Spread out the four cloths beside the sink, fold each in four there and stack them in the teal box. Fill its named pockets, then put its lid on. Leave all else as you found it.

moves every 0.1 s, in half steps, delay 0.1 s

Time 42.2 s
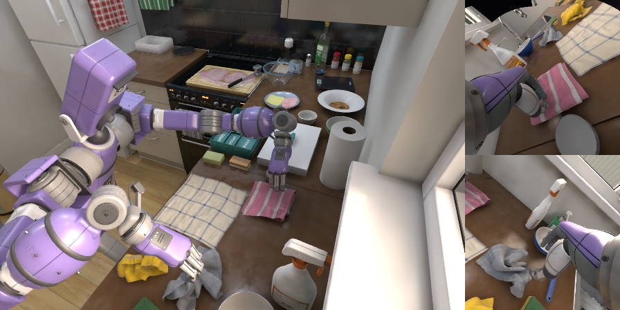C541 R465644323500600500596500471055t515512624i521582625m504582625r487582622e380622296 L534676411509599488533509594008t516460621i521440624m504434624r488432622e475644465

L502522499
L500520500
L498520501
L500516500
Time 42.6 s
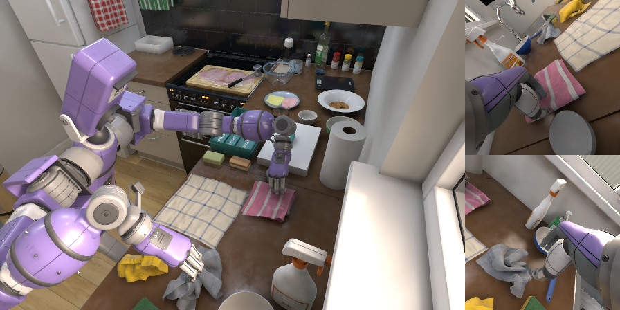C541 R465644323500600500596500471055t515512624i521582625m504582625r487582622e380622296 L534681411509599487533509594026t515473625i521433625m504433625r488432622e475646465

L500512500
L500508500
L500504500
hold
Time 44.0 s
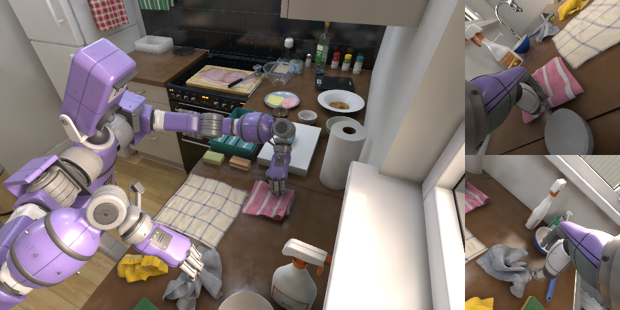C541 R465644324500600500596500471055t515512624i521582625m504582625r487582622e380622296 L534683411509599488533509594007t515464625i521442626m504443625r488445622e475648465

Lt501496500m500505500r500505500
Lt501498499i500501499m500506499r500505500
Lm500507499
Lm500507499
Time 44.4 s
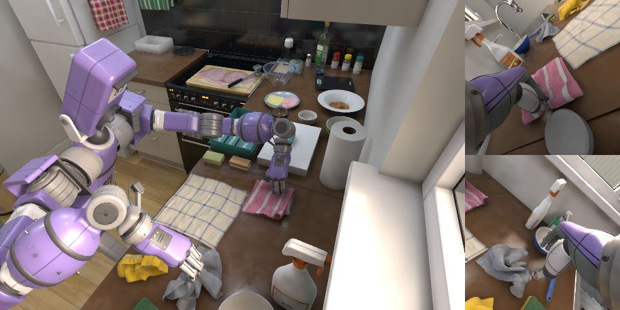C541 R465644324500600500596500471055t515512624i521582625m504582625r487582622e380622296 L534683411509599487533509594002t514463625i521446627m504447626r487451622e475648465

Lt502481494i499513496m500504497
Lt504467486i498521492m501507494
Lt506458477i498526488m501511492
Lt506459478m501512493
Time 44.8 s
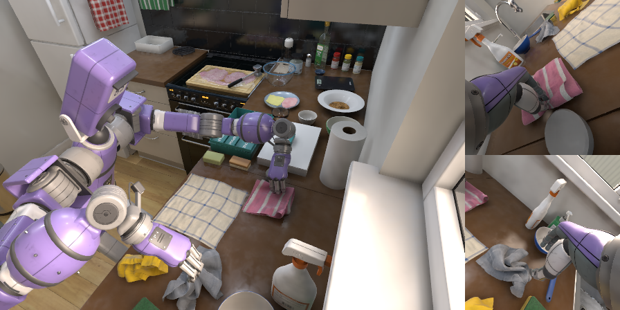C541 R465644324500600500596500471055t515512624i521582625m504582625r487582622e380622296 L534683411509599487533509594000t515462625i522447626m504448626r488453622e475648465

hold
hold
Li497526487
hold
hold
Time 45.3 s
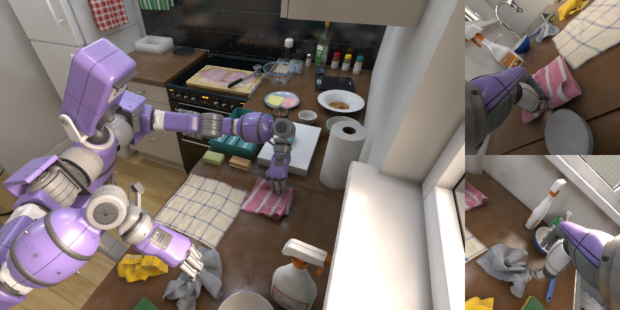C541 R465644324500600500596500471055t515512624i521582625m504582625r487582622e380622296 L534683411509599487533509594000t514460625i521447626m503448625r488453622e475648465

Lm502512494
Lt507461478
hold
Li496525488
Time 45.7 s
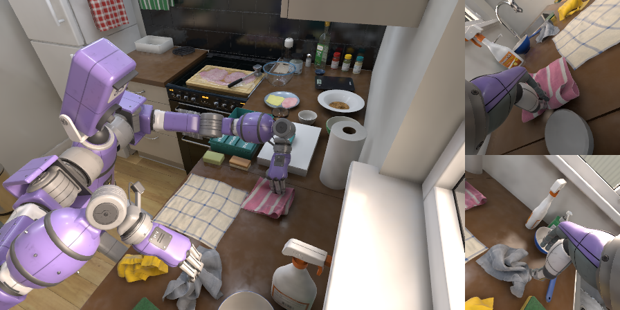C541 R465644324500600500596500471055t515512624i521582625m504582625r487582622e380622296 L534683411509599487533509594000t512459624i522449626m501449625r488453622e475648465

hold
hold
Lt508460478i496524488m504512494
hold
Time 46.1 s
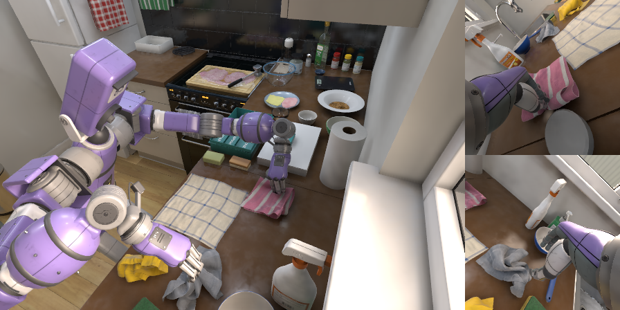C541 R465644324500600500596500471055t515512624i521582625m504582625r487582622e380622296 L534683411509599487533509594000t512459624i522450625m501449625r488453621e475648465

hold
Lm501514493
hold
hold
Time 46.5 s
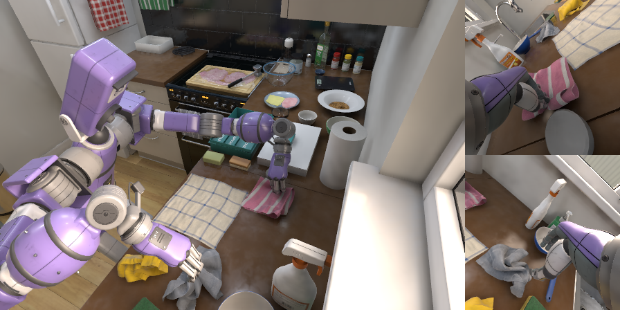C541 R465644324500600500596500471055t515512624i521582625m504582625r487582622e380622296 L534683411509599487533509594000t512458624i522450625m504448626r488453622e475648465

Lt509460479
hold
Lt509460478
Li496524487
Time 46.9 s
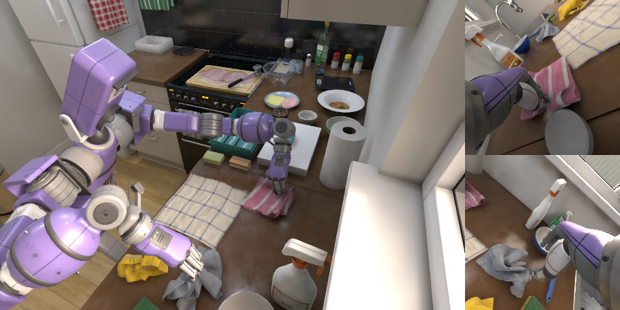C541 R465644324500600500596500471055t515512624i521582625m504582625r487582622e380622296 L534683411509599487533509594000t511457624i522451625m501448626r488453622e475648465

L500502500
L500498500
L499490498
L497480497
L494470495
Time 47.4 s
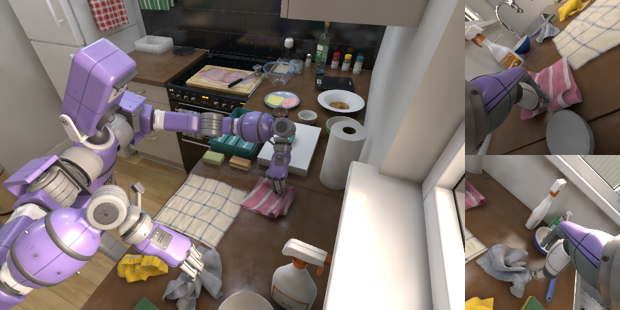C541 R465644324500600500596500471055t515512624i521582625m504582625r487582622e380622296 L534682411509599488533509594000t511457624i522451625m501448626r488453622e475647465

L494464495
L492460494
L490460495
L490462495
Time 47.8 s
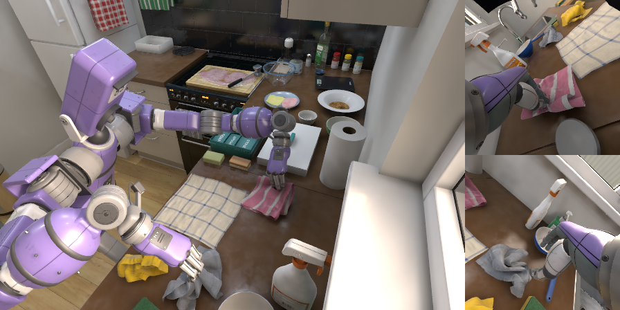C541 R465644324500600500596500471055t515512624i521582625m504582625r487582622e380622296 L532674409509599488533509594000t511457624i522451625m501448626r488453622e475645466

L489462493502498501500e500478508
L487462491504496501500e502480508
L488466493
L488468493502496501500
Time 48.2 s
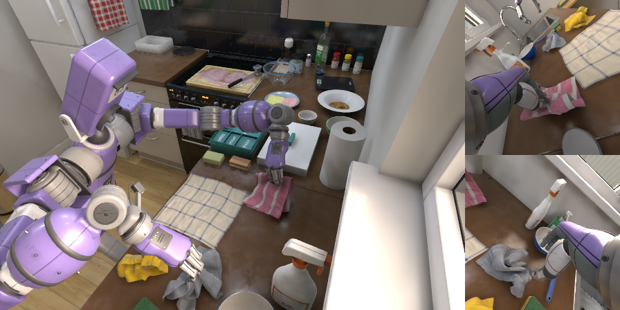C541 R465644324500600500596500471055t515512624i521582625m504582625r487582622e380622296 L529666408509599490531507595000t511457624i522451625m501448626r488453622e475642467

L490472495
L491480497502496499500
L493486498
L495490497
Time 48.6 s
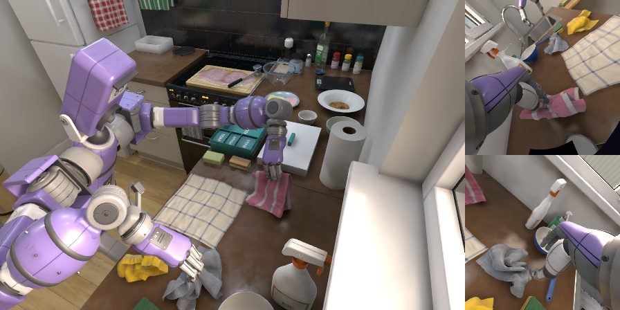C541 R465644324500600500596500471055t515512624i521582625m504582625r487582622e380622296 L527660407509599492529505596000t511457624i522452625m501448627r488453622e475640468

L499494498501500502500
hold
L500500500500500500500
hold
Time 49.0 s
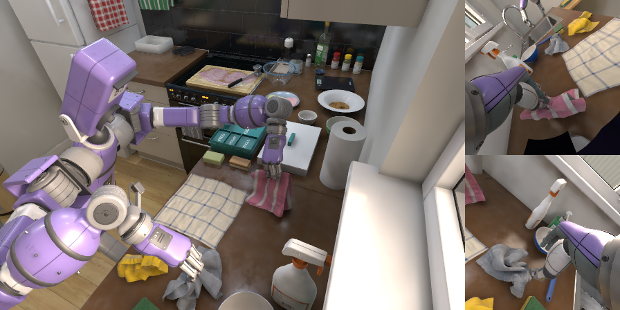C541 R465644323500600500596500471055t515512624i521582625m504582625r487582622e380622296 L527659407508599492529505596000t511456624i522452625m501448627r488453622e475639467

hold
L499498498
L499494496
L496488493
L493484490
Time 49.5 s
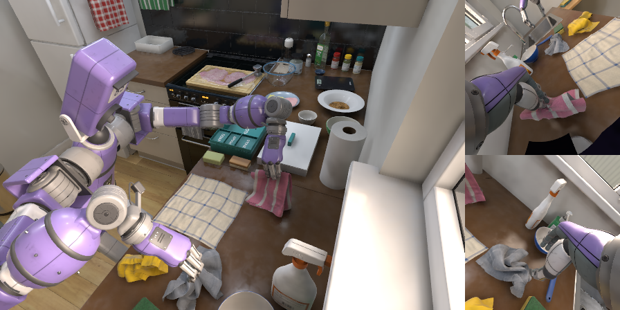C541 R465644324500600500596500471055t515512624i521582625m504582625r487582622e380622296 L527659406508599492529505596000t511456624i522452625m501448627r488453622e475639467

L492480488502500499500
L493478485
L493478485
L492478486502500499500
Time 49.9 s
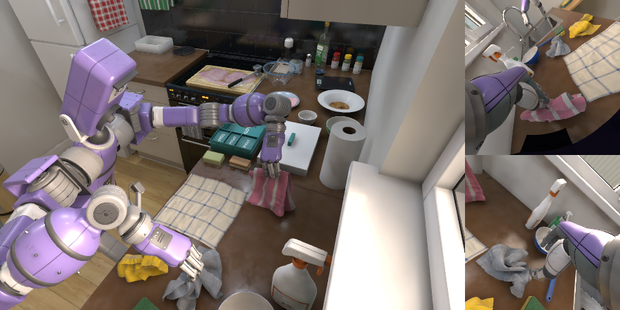C541 R465644324500600500596500471055t515512624i521582625m504582625r487582622e380622296 L525655404509599493529505596000t511456624i522452625m501448627r488453622e476637466

L491478484
L493478483
L493480483502500499500
L491480484
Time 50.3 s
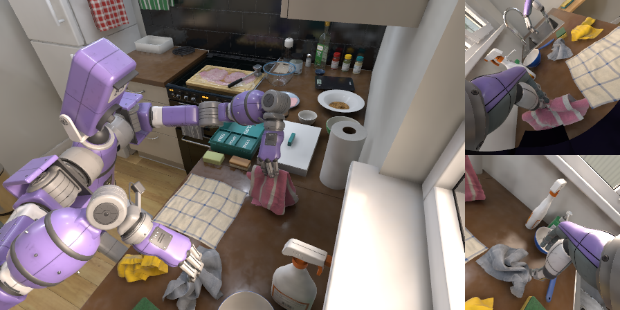C541 R465644324500600500596500471055t515512624i521582625m504582625r487582622e380622296 L524650401509599494529504596000t511456624i522452625m501448627r488453622e476634463

L491480484502500499500
L492480481
L492482481502500499500
L493484483
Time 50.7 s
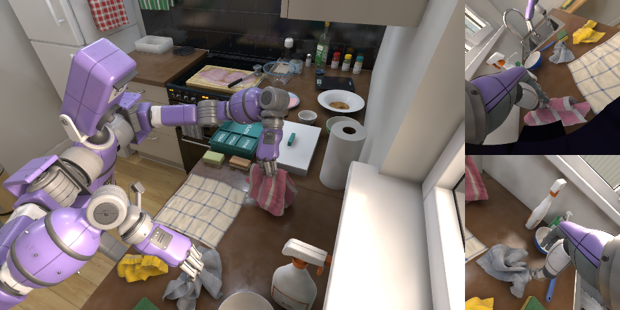C541 R465644324500600500596500471055t515512624i521582625m504582625r487582622e380622296 L522646397509599495529502596000t511456624i522452625m501448627r488453622e475631460

L493486485502500499500
L495488489
L497492490
L498494494
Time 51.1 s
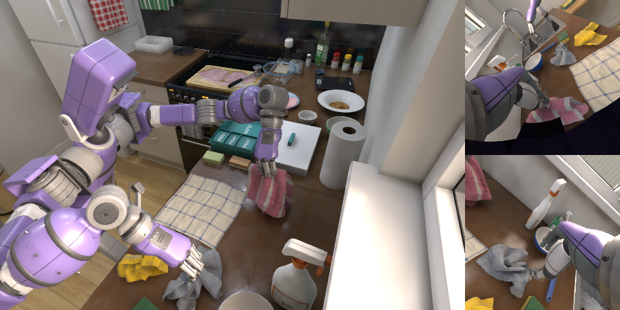C541 R465644324500600500596500471055t515512624i521582625m504582625r487582622e380622296 L520642394510599496529501596000t511456624i522452625m501448627r488453622e475628456

hold
hold
hold
hold
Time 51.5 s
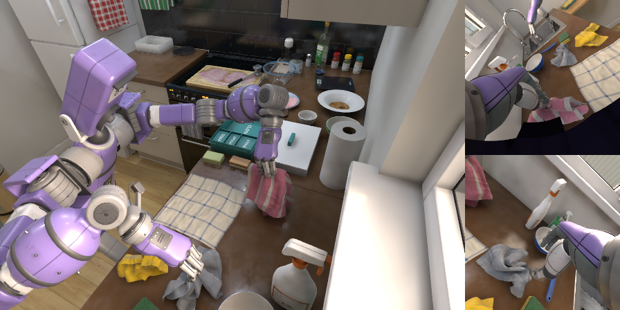C541 R465644324500600500596500471055t515512624i521582625m504582625r487582622e380622296 L520642393510599496529501596000t511456624i522452625m501448627r488453622e475627456

hold
hold
hold
L499500498502500499500
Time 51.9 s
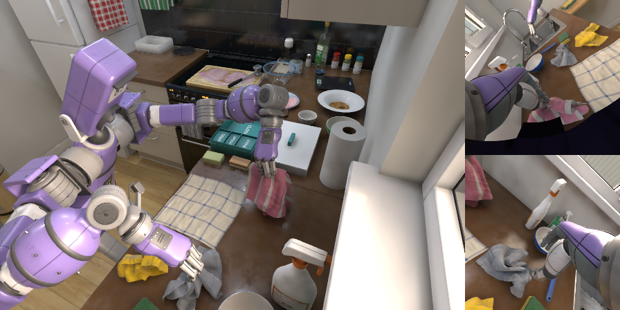C541 R465644324500600500596500471055t515512624i521582625m504582625r487582622e380622296 L520642393510599496529501596000t511456624i522452625m501448627r488453622e475628456

Rt500503500i500497500m500498500r500497500 L500500500502498499500
R504502505504502499500t500505500i500492500m500492500r500495500 L500496500500496500500
R507504510508504498500t500505500i500495500m500496500r500495500 L499494504500492500500
R511508517511506497500t500504500i500495500m500496500r500495500 L500488506500484500500
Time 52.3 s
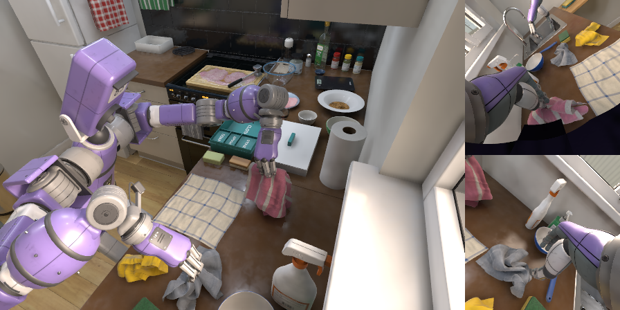C541 R466645324500600501596500471050t515514624i521579625m504579625r487580622e380622296 L520642393510599497528500596000t511456624i522452625m501448627r488453622e475627456

R515510521515508493500t500504500i500496500m500496500r500495500 L500486506499478502500
R520512525519508492500t500504500 L500482508499476502500
R521514529521510492500t500500501i501501500m500500501e504500501 L498480509501472504500
R522514531521510492500t500508499i500496500m500499500 L498478509501472504500
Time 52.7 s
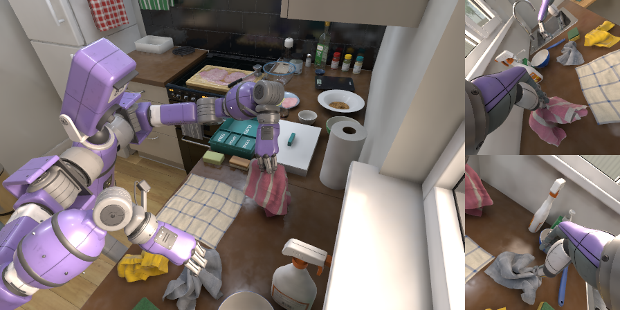C541 R469647329505599512594499465039t515519624i520573625m504573625r487574622e381623296 L520639395509600498513501599000t511456624i522452625m501448627r488453622e475628460

R522512531520510490500t500502500i500499500m500499500 L499480511499470502500
R521514529521510492500t500507499i500496500m500497500 L498482509499470502500e500494527
R521512529519510492500t500498500i500501500m500499500 L498486509501470502500
R519512528517510493500 L498486509501472502500
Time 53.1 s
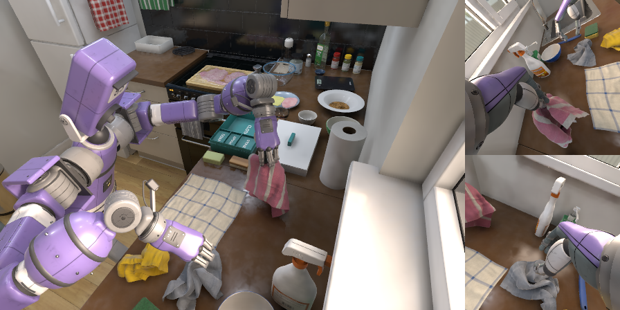C541 R474649336512596526591500458033t515523624i521571625m504572625r487573622e383624296 L520634397507600500491501600000t511456624i522451625m501447627r488453622e475627465

R518512526516508491500m500501500 L500488508499472502500
R518512526516508491500 L498492507499472502500
R519510528515508493500 L498494507501470502500
R519510528513508494500 L498496507500470500500
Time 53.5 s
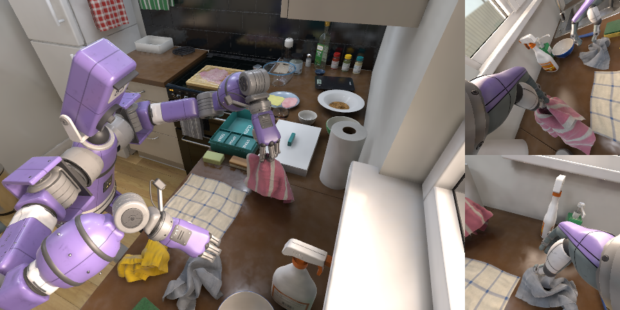C541 R478652342520591537588500452036t515521624i521572625m504572625r487573622e385626296 L519632398505600501470500595000t511456624i522451625m501447627r488453622e475627468

R518510526512506492500 L498496507500470500500
R518510524512506492500 L498496507501470502500
R516510525512508492500 L497496505499472502500
R516510526512508492500 L497496505498472501500
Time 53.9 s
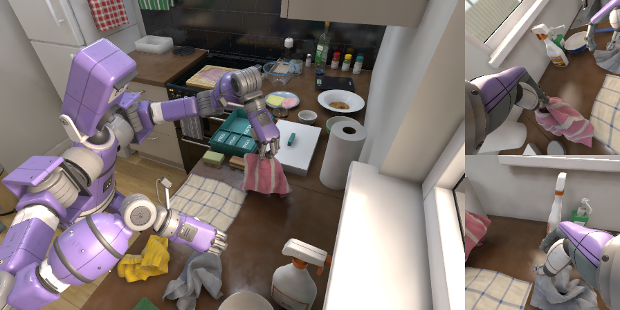C541 R483654348526586544585500448036t515521624i521572625m504572625r487573622e388627297 L519631400504600502449500586000t511456624i522451625m501447627r488453622e475627471

R516510526513506494500e516502504 L498498507500470500500
R518508524510506493500e512500505 L498496507500470500500
R516508525510506493500 L498496507501470502500
R516510525510506493500 L498498507499472502500
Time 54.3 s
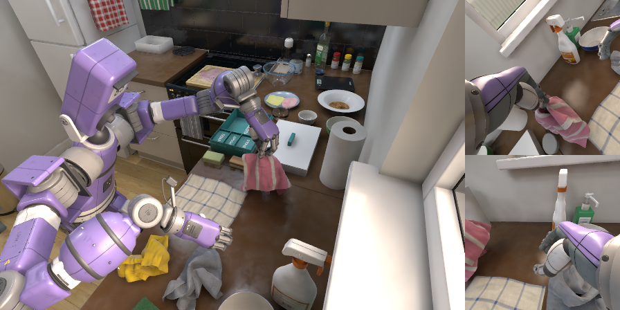C541 R487656354533580550582501443036t515521624i521572625m504572625r487573622e391628297 L518630401503600502432500573000t511456624i522451625m501447627r488453622e475626472

R516510525510508493500 L495498506498472501500
R515508523510506493500 L497498505500472500500
R515506523508506493500 L497498505500470500500
R515506521508506493500 L497498505500470500500
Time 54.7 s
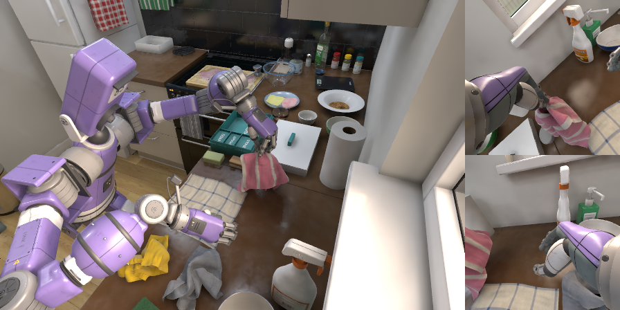C541 R490657359540574554580501440036t515521624i521572625m504572625r487573622e395631298 L518630403501600502418500557000t511456624i522451625m501447627r488453622e475625473

R515508523508506493500 L495498506498470501500
R515508523507506494500 L497498505498470501500
R513506521505504494500 L497500505500472500500
R512504519505504494500 L497500503501472502500e497486497
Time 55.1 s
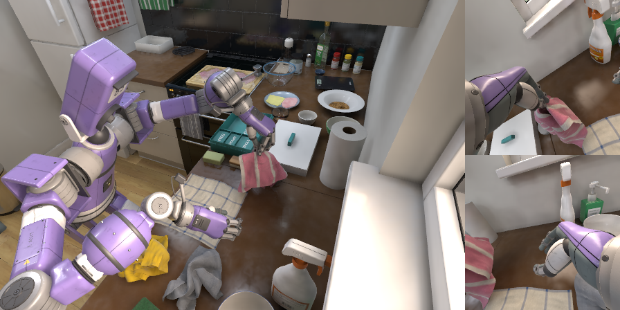C541 R494659364546569556577501436036t515521624i521572625m504572625r487573622e399633300 L517629404501600501407500537000t511456624i522451625m501447627r488453622e475624472

R510504518505504494500 L497500503500474500500
R509504516505504496500 L497498503500478500500e496482501
R508504512503502497500 L496500501498482501500
R507502508 L499500502498486501500e497484503
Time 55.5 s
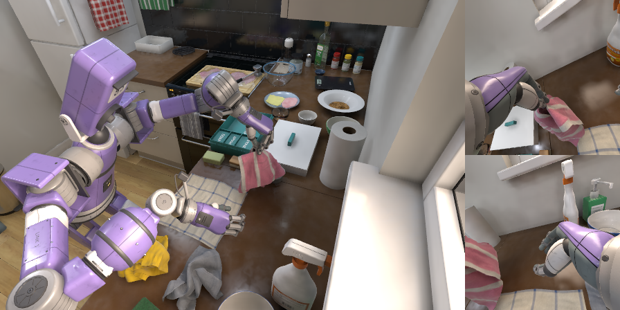C541 R496659368550565557575501434036t515521624i521572625m504572625r487573622e403635302 L516629405500600501402500519000t511456624i522451625m501447627r488453622e474621471

R504502505 L498500501500492500500
hold
L500500500
hold
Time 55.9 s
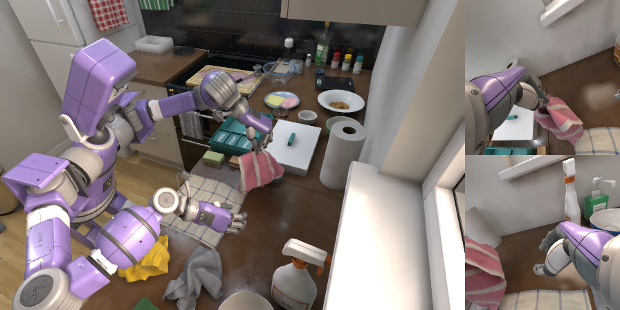C541 R497660370550565557575500434036t515521624i521572625m504572625r487573622e404636302 L516629405500600500401500512000t511456624i522451625m501447627r488453622e474619471

hold
hold
hold
hold
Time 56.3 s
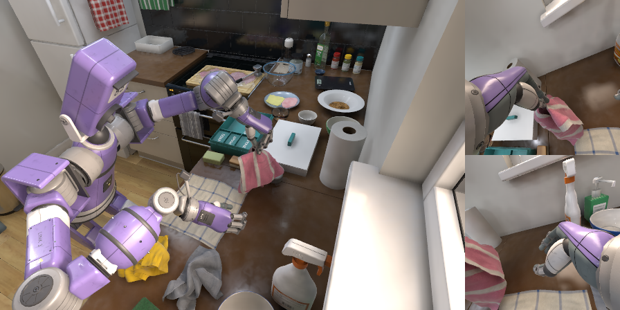C541 R497660370550565557575500434036t515521624i521572625m504572625r487573622e404636302 L516629405500600500401500512000t511456624i522451625m501447627r488453622e474619471

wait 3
R498500501501500498500 L500496500
R498502501503496497500 L502492499
R496502501507492496500 L501488498499498496500
R496502501508490493500 L501484496e496486501
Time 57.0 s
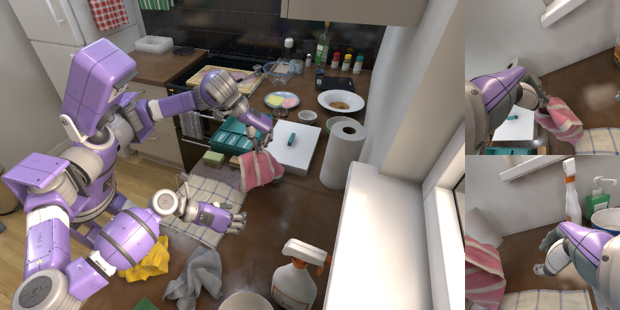C541 R497660370550563559576500435036t515521624i521572625m504572625r487573622e404636302 L516628405500600500401500512000t511456624i522451625m501447627r488453622e474618471

R495500504510488491500 L501480496500500494500
R493502506512486490500 L501476498500500492500
R496502507514486492500 L503474497500500492500
R496502507514486492500 L503474495500500492500
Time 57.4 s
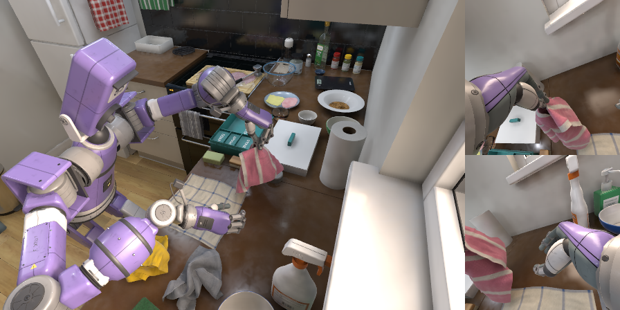C541 R496660371548554569582500443036t515521624i521572625m504572625r487573622e399639300 L517624404506600499401506511000t511456624i522451625m501447627r488453622e473616470

R497502509512488492500 L503474495499500490500
R497502511514488492500 L503472497499500490500
R497502511514488492500 L503470497499500490500
R498502513514490492500 L503470497499500490500
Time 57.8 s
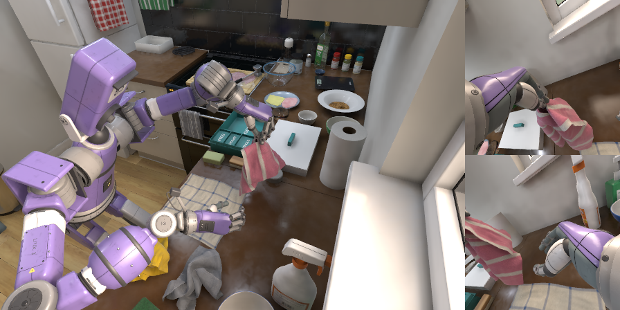C541 R495660374544544578587500451036t515521624i521572625m504572625r487573622e396642299 L518618403513599499401513511000t511456624i522451625m501447627r488453622e472613469

R499504519516490491500 L505468494498500488500
R501504525516490491500 L505466494498500486500
R503504524515490493500 L503468495498500486500
R503502524515492493500 L503470495498500488500
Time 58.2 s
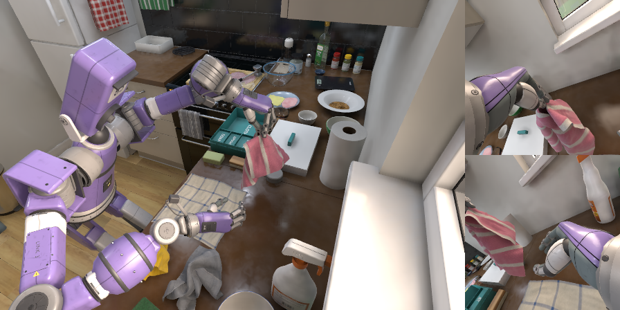C541 R495660378540532586591500458036t515521624i521572625m504572625r487573622e396647300 L519611402522598498403522511000t511456624i522451625m501447627r488453622e472610469

R503502524513494494500e507538510 L503474495498500488500
R502502520511494495500e505538511 L501478498499500490500
R503502516510496497500e505528509 L502486499498500492500
R503500510506498498500e502520508 L502490499
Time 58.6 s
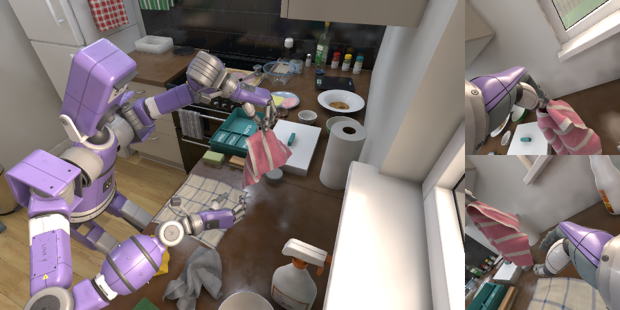C541 R495660383537523590593500462036t515521624i521572625m504572625r487573622e397654302 L519605401529596497405529511000t511456624i522451625m501447627r488453622e471608468

L502494499
hold
hold
hold
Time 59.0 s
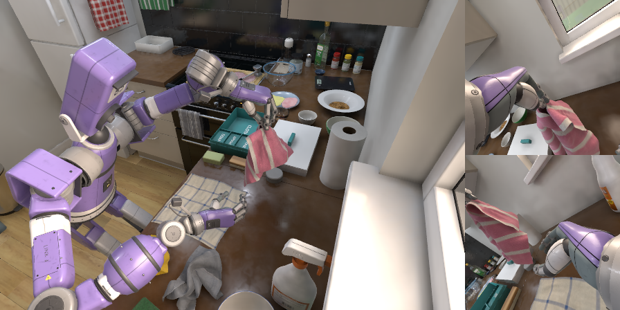C541 R495660384536521591593500463036t515521624i521572625m504572625r487573622e398657303 L520604401530595496405530511000t511456624i522451625m501447627r488453622e471607468

hold
hold
hold
hold
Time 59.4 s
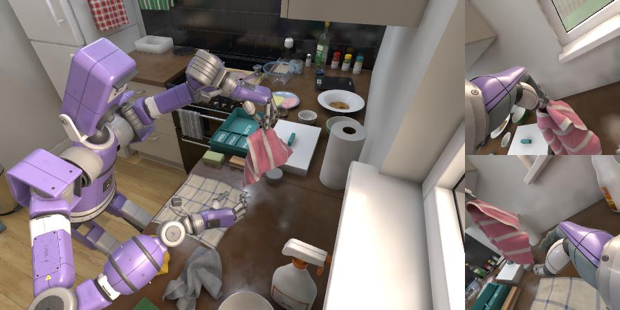C541 R495660384536521591593500463036t515521624i521572625m504572625r487573622e398657303 L520604401530595496405530511000t511456624i522451625m501447627r488453622e471607468

hold
hold
hold
hold
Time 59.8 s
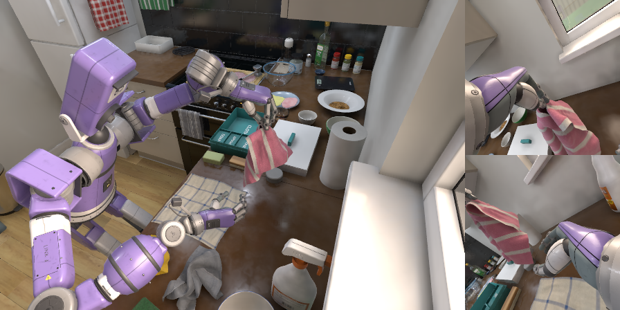C541 R495660384536521591593500463036t515521624i521572625m504572625r487573622e398657303 L520604401530595496405530511000t511456624i522451625m501447627r488453622e471607468

hold
hold
hold
hold
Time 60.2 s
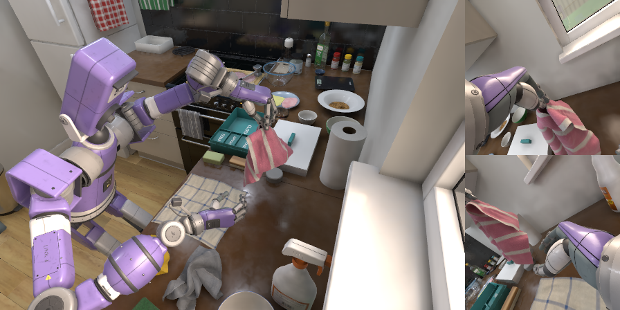C541 R495660384536521591593500463036t515521624i521572625m504572625r487573622e398657303 L520604401530595496405530511000t511456624i522451625m501447627r488453622e471607468

hold
hold
hold
hold
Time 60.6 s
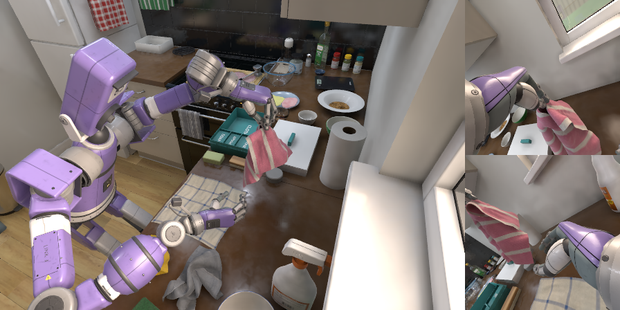C541 R495660384536521591593500463036t515521624i521572625m504572625r487573622e398657303 L520604401530595496405530511000t511456624i522451625m501447627r488453622e471607468

hold
hold
hold
hold
